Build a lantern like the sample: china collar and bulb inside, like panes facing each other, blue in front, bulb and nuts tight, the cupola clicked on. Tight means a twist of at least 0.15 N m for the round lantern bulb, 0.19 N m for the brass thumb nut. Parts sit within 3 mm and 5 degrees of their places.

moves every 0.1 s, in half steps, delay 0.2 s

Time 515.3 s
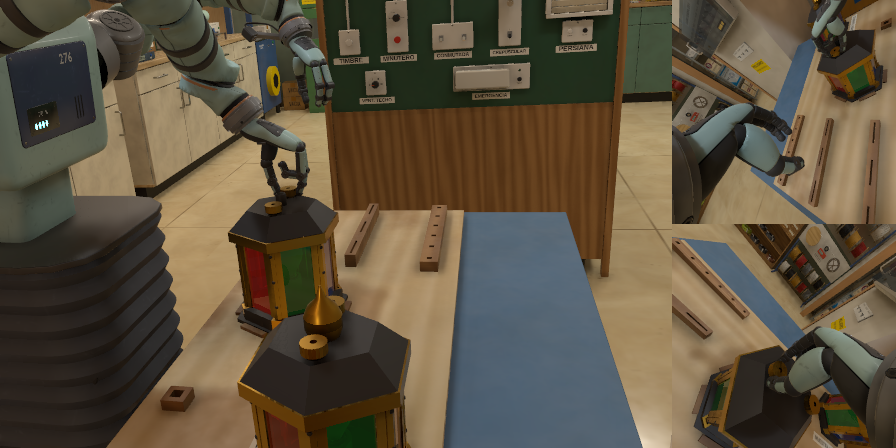C520 R476572487500600499598500481012t513522605i513556606m506537560e442488429 L485550555500600500435500576034t513484604i520438605m506438605e417496622

Rt486505500i513497500
Rt487507500i512494500
Rt494508499i505493499
Rt502509499i499492498
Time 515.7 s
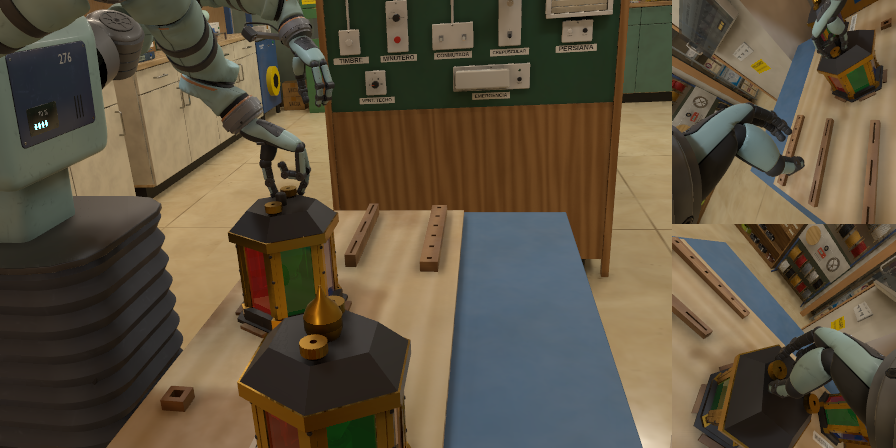C520 R476572487500600499598500480015t505520605i521557606m506537560e442488430 L485550555500600500435500576034t513484604i520438605m506438605e417496622

Rt507510499i495491498
Rt508505500
Ri496495499
Rt507504499i495495498
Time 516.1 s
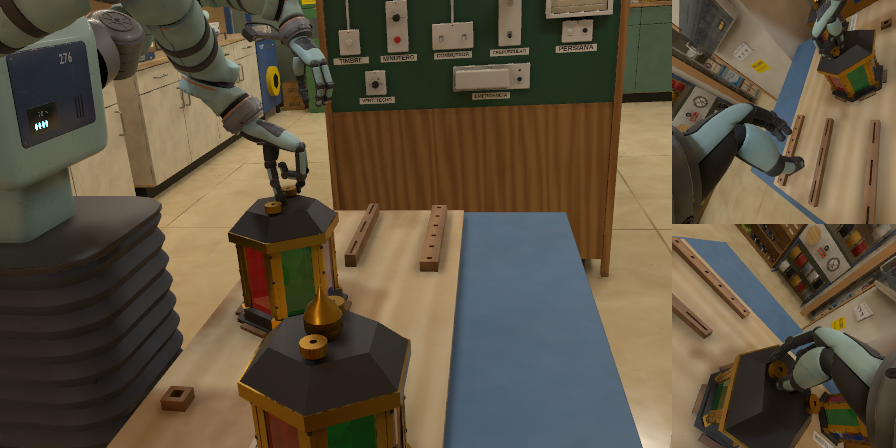C520 R476572487500600499598500480002t500529604i525549605m506537560e442488430 L485550555500600500435500576034t513484604i520438605m506438605e417496622

Rt508504499i495495498
Rt509504499i494496498
Rt511504499i494496498
Rt512504499i494495498
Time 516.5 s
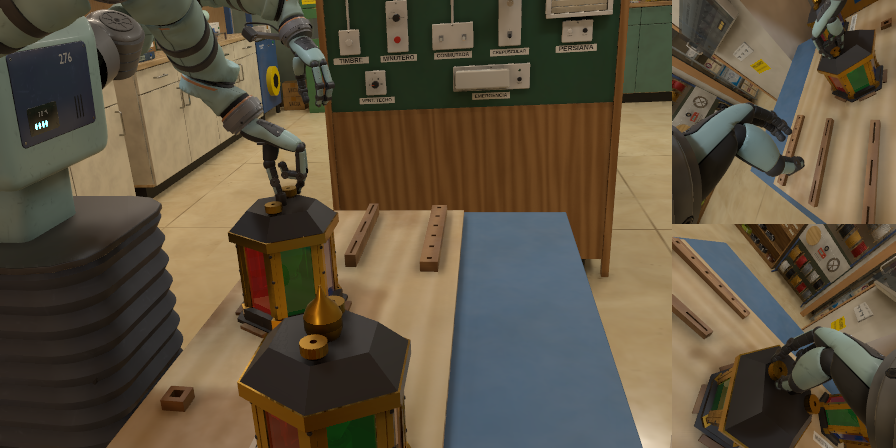C520 R476572488500600499598500481003t501528604i522550606m506537560e442488430 L485550555500600500435500576034t513484604i520438605m506438605e417496623

Rt512505499i494494498
Rt512506498
Rt509499500i496502500
Rt509497500i498504500
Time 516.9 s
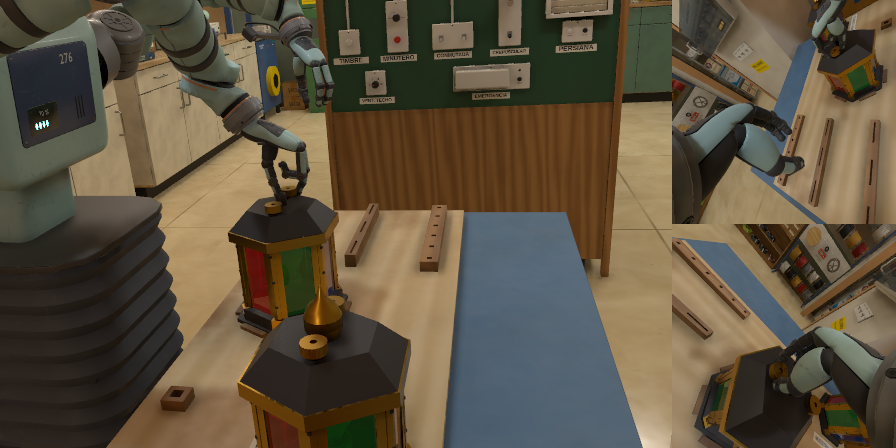C520 R477572488500600499598500481008t505524604i516553606m506537560e442488430 L485550555500600500435500576034t513484604i520438605m506438605e417496623

Rt507496500i498505500
Rt501497500i501503500
Rt493499500i507501500
Rt487503500i512497500
